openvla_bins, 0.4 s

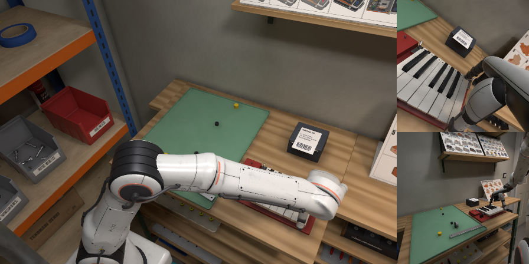R 351 229 952, 9 68 73, 52 -66 54, 97, tips 21 -14 176, 21 145 177, 9 64 89, -14 60 80, -31 59 72. Base. Camera 1801, -9 -69 -71

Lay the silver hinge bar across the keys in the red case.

125 109 109 128 128 128 188 128 127 128 128 129 128 128 127 138 128 127 134 128 126 132 128 128 128
